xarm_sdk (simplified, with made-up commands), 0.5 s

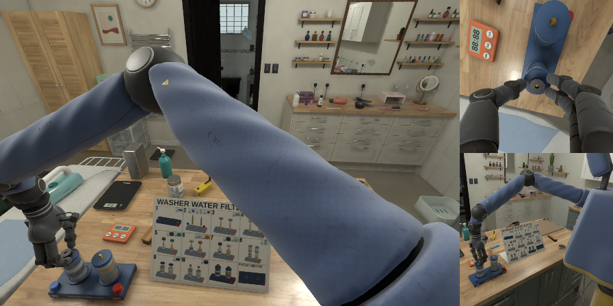R 683 384 160, 0 0 -100, -99 12 0, 36, tips 0 -30 176, 15 28 178, -15 28 178. Base. Camera 145 -22 780, 83 -22 -51, -25 -97 0
arm.set_servo_cartesian([683.3, 383.9, 160.5, 180.0, 0.2, -96.9])
arm.set_gripper_position(200)
arm.move_thumb(0.0, -30.3, 176.5)
arm.move_index(15.2, 28.4, 177.9)
arm.move_middle(-15.2, 27.9, 178.3)
base.move(0.0, 0.0, 0.0)

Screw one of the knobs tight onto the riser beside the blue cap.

arm.set_servo_cartesian([683.6, 385.6, 161.3, 180.1, -0.1, -50.2])
arm.set_gripper_position(202)
arm.move_thumb(0.0, -31.0, 176.4)
arm.move_index(15.2, 27.7, 177.7)
arm.move_middle(-15.2, 27.4, 177.5)
